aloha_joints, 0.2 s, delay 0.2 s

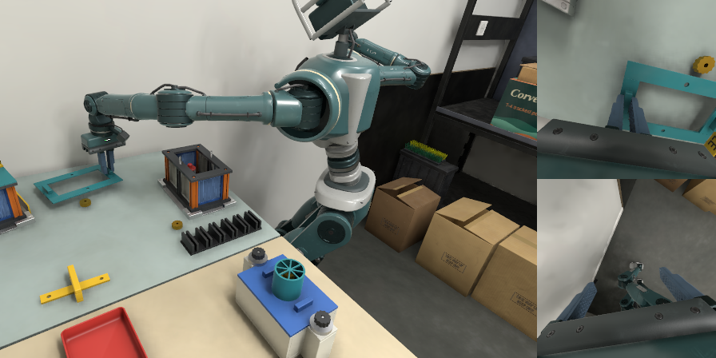R joints 89 143 -67 137 -73 104 -104, 102 -469 217, 0 0 -100, -98 -17 0, 110. L joints 88 36 -105 49 -80 76 -6, 604 350 44, 0 0 -100, 31 95 0, 11. Torso joints 378. Base. Camera -188 1073 613, 30 -82 -49, -91 -39 11
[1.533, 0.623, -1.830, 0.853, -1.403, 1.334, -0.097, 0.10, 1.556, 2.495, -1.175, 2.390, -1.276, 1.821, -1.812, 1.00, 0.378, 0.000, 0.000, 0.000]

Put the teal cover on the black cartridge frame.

[1.710, 0.759, -1.892, 1.214, -1.398, 1.394, 0.410, 0.00, 1.552, 2.496, -1.172, 2.389, -1.274, 1.819, -1.813, 1.00, 0.378, 0.000, 0.000, 0.000]
